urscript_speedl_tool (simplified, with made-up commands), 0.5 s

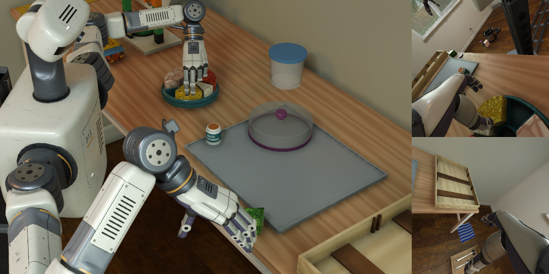R 11 823 825, 0 100 0, 100 0 -10, 96, tips 15 -12 123, 21 106 124, 4 106 125, -13 107 122, -28 104 102. L -58 1074 1741, 0 100 0, -2 0 100, 72, tips 15 -3 125, 24 -90 126, 6 -90 126, -10 -41 63, -22 -40 58. Base. Camera 1156, 0 59 81, 100 1 0

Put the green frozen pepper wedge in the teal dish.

right: speedl(in_tool([0.000, 0.000, 0.000, 0.00, 0.00, 0.00]), a=5)
right: rq_move(0)
right: set_thumb([0.000, 0.000, 0.000])
right: set_index([0.000, 0.000, 0.000])
right: set_middle([0.000, 0.000, 0.000])
right: set_ring([0.000, 0.000, 0.000])
right: set_little([0.000, 0.000, 0.000])
left: speedl(in_tool([-0.056, -0.225, -0.022, 0.01, 0.00, -0.50]), a=5)
left: rq_move(65)
left: set_thumb([0.000, 0.000, 0.000])
left: set_index([0.000, 0.000, 0.000])
left: set_middle([0.000, 0.000, 0.000])
left: set_ring([0.000, 0.001, 0.005])
left: set_little([0.001, 0.003, 0.004])
set_base([0.000, 0.000, 0.000])
